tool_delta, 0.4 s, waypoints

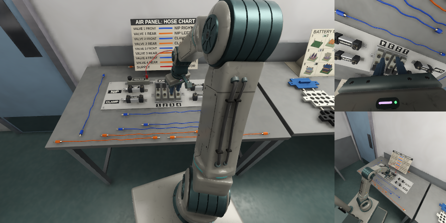R 39 523 582, -9 98 20, -87 2 -50, 30. Base. Camera 657, 0 77 64, 100 0 0

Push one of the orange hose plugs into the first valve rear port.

R543558486498544456500 B500500500
